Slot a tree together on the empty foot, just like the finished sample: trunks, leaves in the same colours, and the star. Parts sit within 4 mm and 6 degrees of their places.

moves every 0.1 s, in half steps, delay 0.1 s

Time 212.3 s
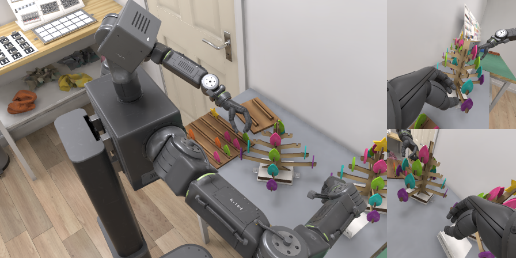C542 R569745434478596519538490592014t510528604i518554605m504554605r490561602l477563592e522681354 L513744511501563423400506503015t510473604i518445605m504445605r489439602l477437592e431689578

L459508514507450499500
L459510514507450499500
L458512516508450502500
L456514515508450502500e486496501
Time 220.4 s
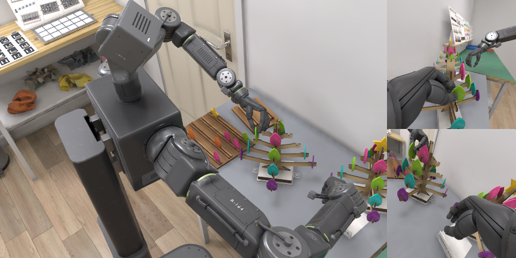C542 R569745433478596519538490592014t510528604i518554605m504554605r490561602l477563592e522681354 L527730495494571430402510519000t511466605i519453606m504452606r489439602l477437592e456669573

L498506504t500501498i497494500m499505496
L497510501498500499500t500500498m500505497
L497516501t500498498i499501499
L497520501t500495499i501507498m502501501
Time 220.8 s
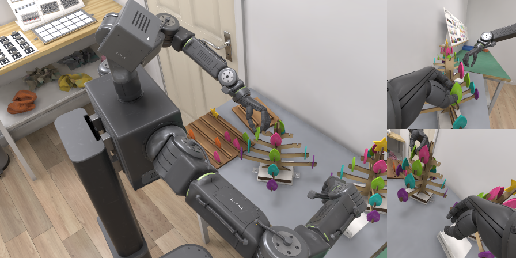C542 R569745433478596519538490592014t510528604i518554605m504554605r490561602l477563592e522681354 L527731496492571430404512523003t511467603i516448606m502455603r489439602l477437592e454674574

L497520501500500500500
L497520501
L497518501m499499501
L497514501m498498500
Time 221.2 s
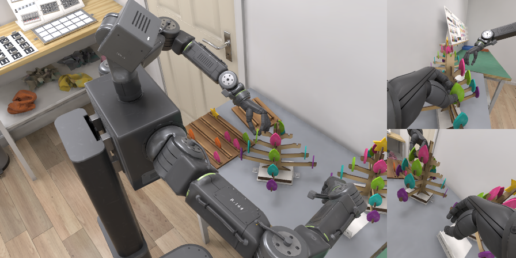C542 R569745434478596519538490592014t510528604i518554605m504554605r490561602l477563592e522681354 L527734496492571430403512523001t511466603i517452605m504454605r489439602l477437592e454677574

L496510500m498498500
Lm498499500
Lm500501499
Lm501503499
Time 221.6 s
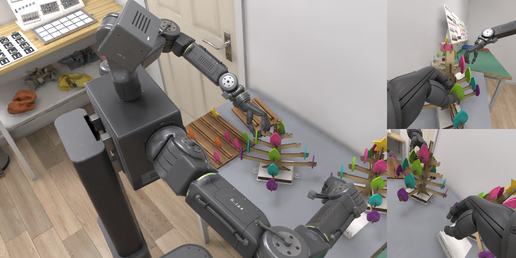C542 R569745433478596519538490592014t510528604i518554605m504554605r490561602l477563592e522681354 L527736496492571430403512523001t511465603i517452605m502451606r489439602l477437592e454679573

hold
hold
Lt499510502i500494500m499493500
Lt499517502i499494500m499493499
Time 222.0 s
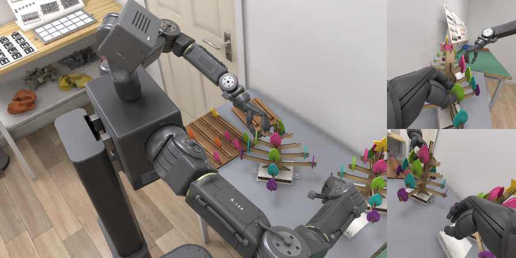C542 R569745433478596519538490592014t510528604i518554605m504554605r490561602l477563592e522681354 L527737496492571430403512523001t511465603i517452605m503452605r489439602l477437592e454679573

Lt499520502i499494500
Lt500505500i500495500m501497500
Lt500495499i501498500
Lt500490499i501500500m501500501
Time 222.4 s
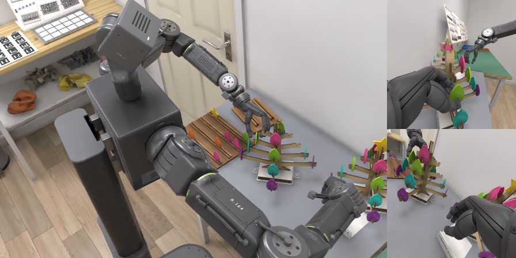C542 R569745433478596519538490592014t510528604i518554605m504554605r490561602l477563592e522681354 L527737496492571430403512523024t510482605i516445605m502445605r489439602l477437592e454679573

hold
Lt500496500
hold
hold
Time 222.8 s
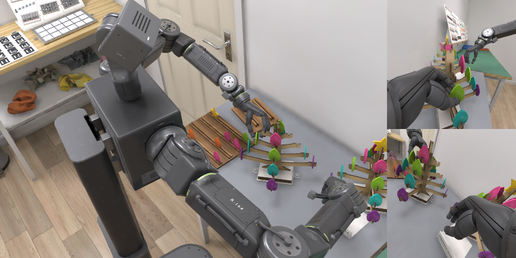C542 R569745433478596519538490592014t510528604i518554605m504554605r490561602l477563592e522681354 L527737496492571430403512523014t510472604i517445605m503445606r489439602l477437592e454679573

hold
L499486515
L498478529
L489490542500492500500
L477516544498482499500
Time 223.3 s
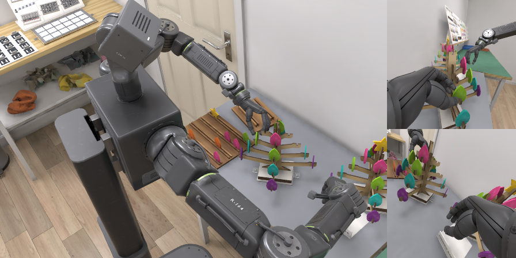C542 R569745433478596519538490592014t510528604i518554605m504554605r490561602l477563592e522681354 L527735498492571430403512523014t510472604i517445605m503445606r489439602l477437592e453679574

L459544535497470501500
L443558522497460501500
L430556513497452501500
L423544513497448501500
